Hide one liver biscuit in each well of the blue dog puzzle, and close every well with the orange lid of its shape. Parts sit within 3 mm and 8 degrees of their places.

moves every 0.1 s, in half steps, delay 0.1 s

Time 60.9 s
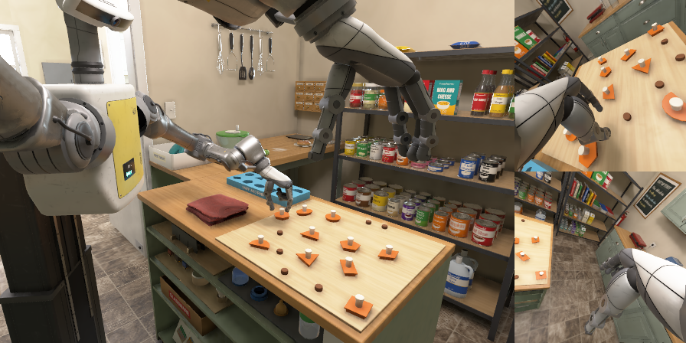C517 R533522343500600500599500510104t509490633i525612635m507613635r489613631e428472298 L520609495504600499406504533022t514476634i517423636m507453580r489457571e437571572

L497516465498534499500
L496518482497524500500
L498518496
hold
L497504500500500500500
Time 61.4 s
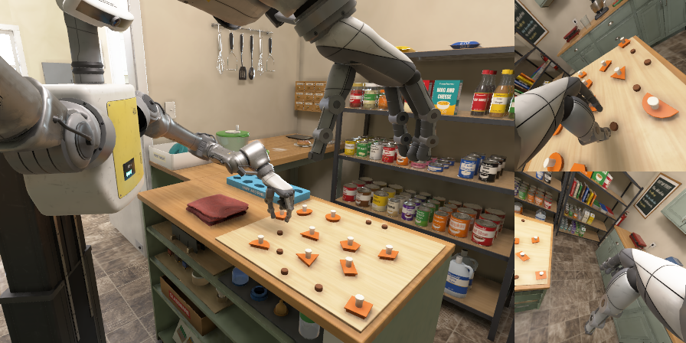C517 R533522343500600500599500510104t509490633i525612635m507613635r489613631e428472298 L520613487504600498417504555022t514476634i517423636m507453580r489457571e441570571

hold
hold
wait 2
L498498503
hold
hold
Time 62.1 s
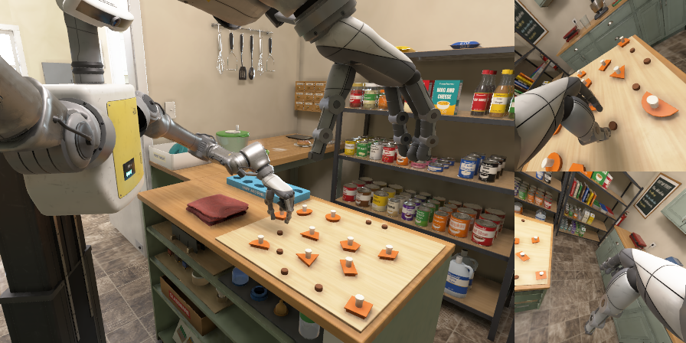C517 R533522343500600500599500510104t509490633i525612635m507613635r489613631e428472298 L519613487504600498417504555022t514476634i517423636m507453580r489457571e441570571

hold
L499522502t501495500i500505500
L500544503t501494500i499506500
L500552503t501494500i499506500e490522490
L500544500t501495500i500507500e492520491
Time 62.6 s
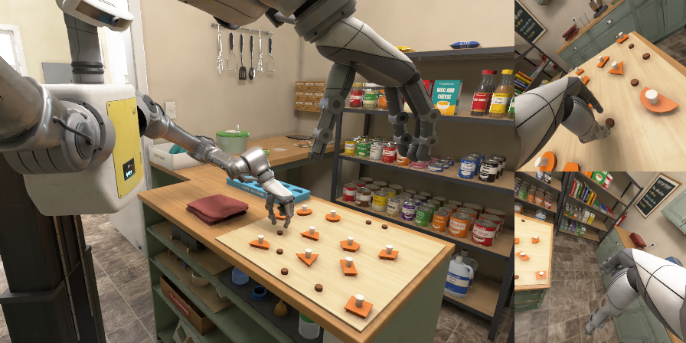C517 R532522343500600500599500510104t509490633i525612635m507613635r489613631e428472298 L520619488503600498417504555015t515472634i516428636m507453580r489457571e439573570

L500528500t501496500i501507500e495514494
L497514500t501496500i501507500
Lt501496500i501507500
L497500500t501496500i500503499
Lt500497499i500506498m500500499r500500499
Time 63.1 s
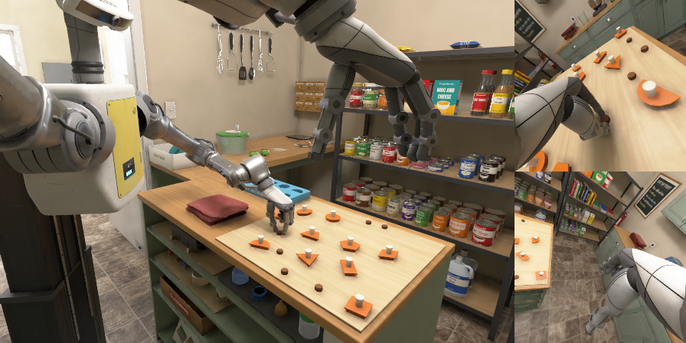C517 R532522343500600500599500510104t509490633i525612635m507613635r489613631e428472298 L520625487504600498417504555007t516467635i517435637m507453580r489457571e438575569

Lt500497499i501505498m500500497r500500497
hold
Lm500500497r500500497
L497496500
L499478502
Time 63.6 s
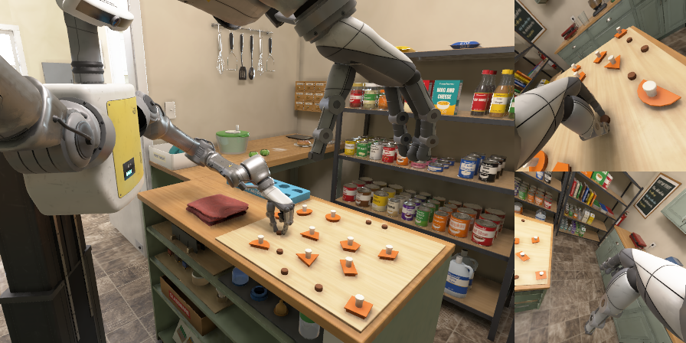C517 R533522343500600500599500510104t509490633i525612635m507613635r489613631e428472298 L520625487504600498417504555006t516467634i517436636m507453577r489457568e438575569

L502458504
L513438520i500504499m500500498r500499499
L524428541
L538434565
L548454585
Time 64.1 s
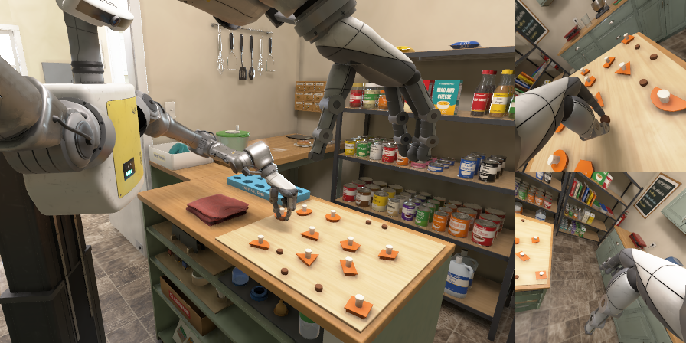C517 R533522343500600500599500510104t509490633i525612635m507613635r489613631e428472298 L524612493504600498417505555007t516467635i517436636m507453575r489456566e441567573

L553474599
L550490606498498499500
L543496608
L536498611501498498500
L529498613
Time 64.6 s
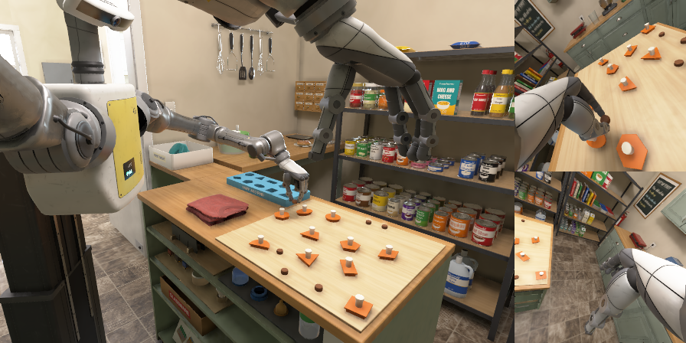C517 R533522343500600500599500510104t509490633i525612635m507613635r489613631e428472298 L537607519504600497416505555007t516467635i517436636m507453575r489456566e439552580

L522498613500498500500
L512498615500496500500
L504498616
L496498618503496500500
L487498616
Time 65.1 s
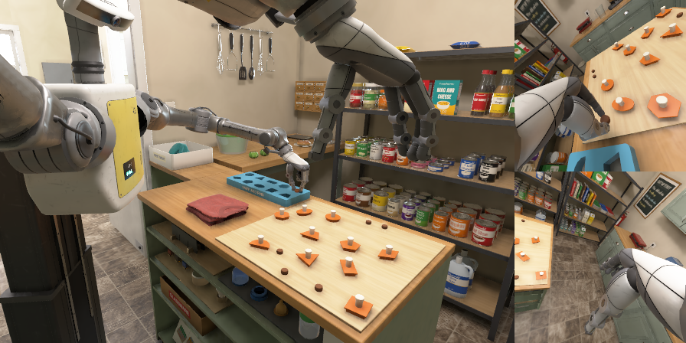C517 R533522343500600500599500510104t509490633i525612635m507613635r489613631e428472298 L542607549504600497415505553007t516467635i517436636m507453575r489456566e435543583

L478498614500496500500
L472496612
L463498610e481482508
L456498607502498501500e477484507
L452498599
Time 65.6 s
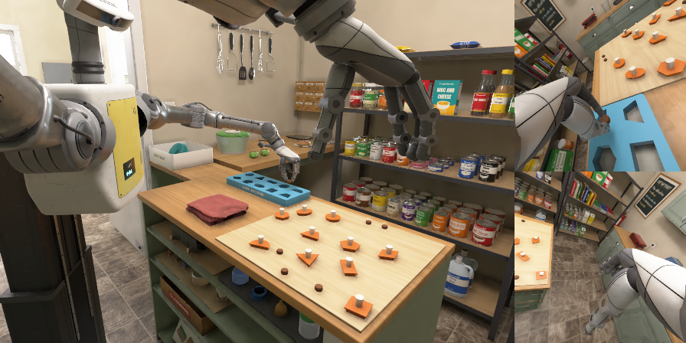C517 R533522343500600500599500510104t509490633i525612635m507613635r489613631e428472298 L536607579504600497414505551007t516467635i517436636m507453575r489456566e429539586

L449500592502498501500
L450502582
L451506571502498501500
L458514558
L465520546500498500500
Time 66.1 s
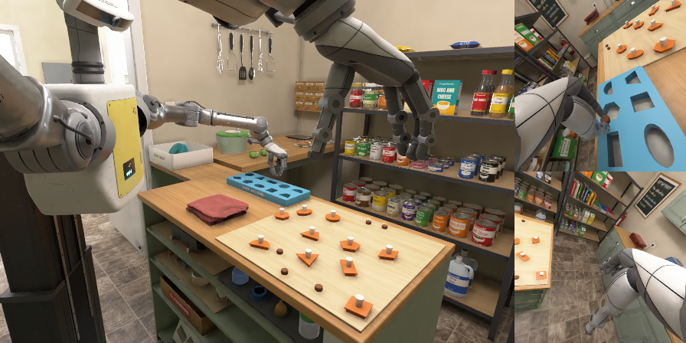C517 R532522343500600500599500510104t509490633i525612635m507613635r489613631e428472298 L524609601504600498413505550007t516467635i517436636m507453575r489456566e422538588

L473526532
L480528523
L489526511
L493520502
L497508498502500501500
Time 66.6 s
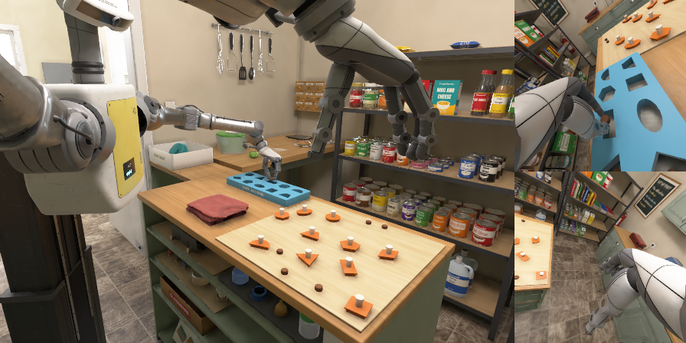C517 R532522343500600500599500510104t509490633i525612635m507613635r489613631e428472298 L519616608504600497413505549007t516467635i517436636m507453575r489456566e421542587

L497500498
hold
hold
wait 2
L500498497
L501496496
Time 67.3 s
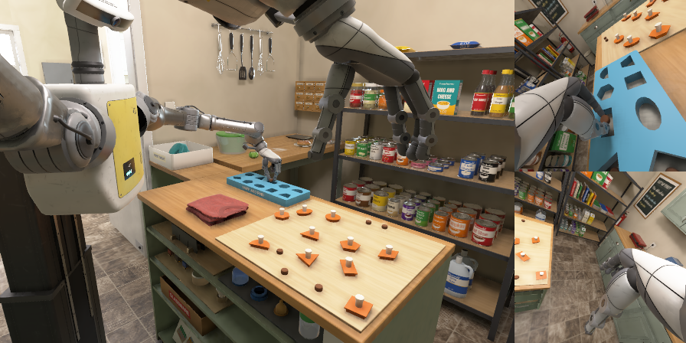C517 R532522343500600500599500510104t509490633i525612635m507613635r489613631e428472298 L518617608504600498413504549007t516467635i517436636m507453575r489456566e422542587

hold
hold
hold
L498510499
L499524502e512514494
L500528500498500499500e513516493
